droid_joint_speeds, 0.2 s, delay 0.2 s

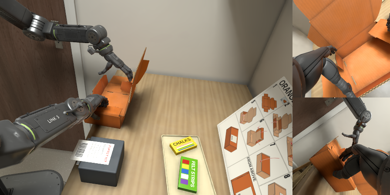R joints 53 43 -96 100 6 -6 32, 471 -35 915, 39 28 -88, 21 90 38, 40, tips 13 13 105, 17 66 106, 4 65 105, -11 60 103, -23 62 92. L joints 29 31 -36 91 43 -64 12, 549 152 937, -11 -11 -99, -92 38 6, 81, tips 13 31 89, 18 -110 90, 3 -110 91, -11 -111 88, -26 -104 71. Torso joints 863. Base. Camera 482 -645 1442, 21 77 -60, 97 -21 7

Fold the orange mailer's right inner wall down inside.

[0.00, 0.00, 0.00, 0.00, 0.00, 0.00, 0.00, 0.53, 0.000, 0.000, 0.000, 0.000, 0.000, 0.000, 0.000, 0.000, 0.000, 0.000, 0.000, 0.000, 0.000, 0.000, 0.000, -0.04, -0.01, -0.01, -0.07, -0.01, 0.09, -0.04, 0.00, 0.000, 0.000, 0.000, 0.000, 0.000, 0.000, 0.000, 0.000, 0.000, 0.000, 0.000, 0.000, 0.000, 0.000, 0.000, 0.000, 0.000, 0.000, 0.00]
